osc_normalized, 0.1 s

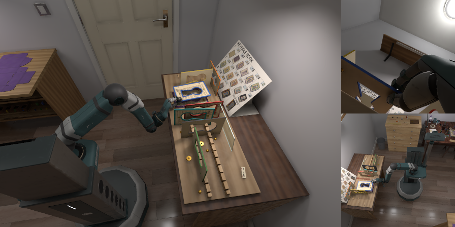R 288 -599 80, 32 -94 -4, 3 -4 100, 0, tips 16 37 125, 24 52 125, 6 52 125. Base. Camera -395 -428 811, 63 -10 -77, -18 -98 -2

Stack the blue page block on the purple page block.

[0.002, 0.020, -0.002, 0.000, 0.000, 0.000, 1.00, 0.000, 0.000, 0.000, 0.000, 0.000, 0.000, 0.000, 0.000, 0.000, 0.000, 0.000, 0.000]
